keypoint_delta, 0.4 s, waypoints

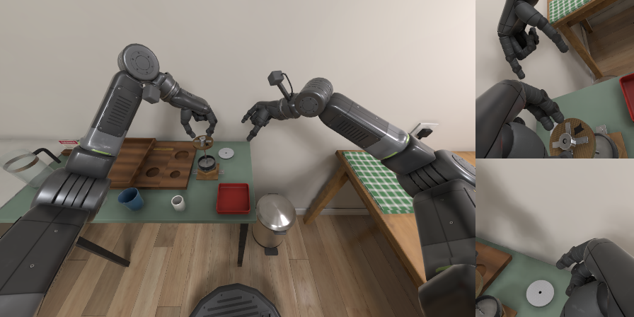R 37 308 449, -61 79 -10, -15 0 99, 61, tips 15 -5 124, 15 98 125, 6 44 74, -10 40 66, -22 39 59. L -112 302 410, 0 100 0, -94 0 -33, 33, tips 15 -23 124, 24 -71 125, 6 -71 125, -10 -40 66, -21 -39 59. Base. Camera 499, 1 71 70, 100 -2 0

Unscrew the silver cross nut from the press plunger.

R500500500499500505501500496t500500500i500500500m500500500r499500500l500500500 L499521504506500503495500494t500500500i499501500m500500501r500500500l500500500 B500500500
